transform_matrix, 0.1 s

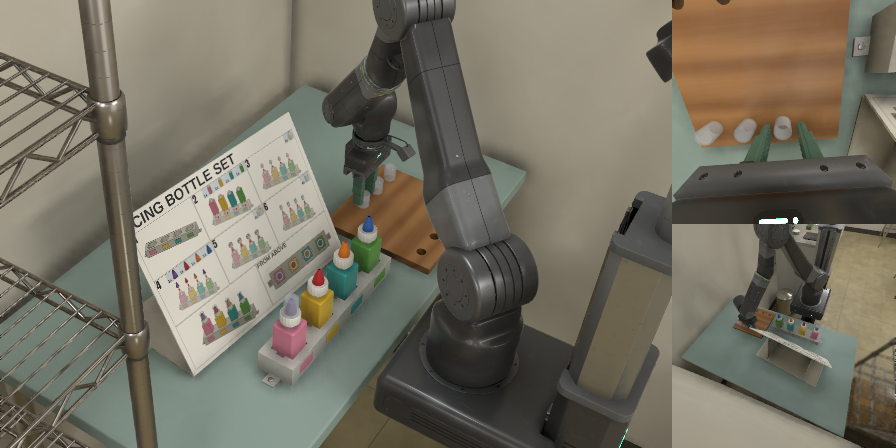R 435 -315 50, 0 0 -100, 1 100 0, 37. Base. Camera -210 1024 1242, 35 -67 -65, -86 -51 6
matrix: -1.000 0.013 -0.001 0.435 0.013 1.000 0.002 -0.315 0.001 0.002 -1.000 0.050; gripper: 0.037
base: 0.000 0.000 0.000

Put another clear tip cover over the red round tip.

matrix: -1.000 0.013 0.001 0.436 0.013 1.000 0.000 -0.314 -0.001 0.000 -1.000 0.040
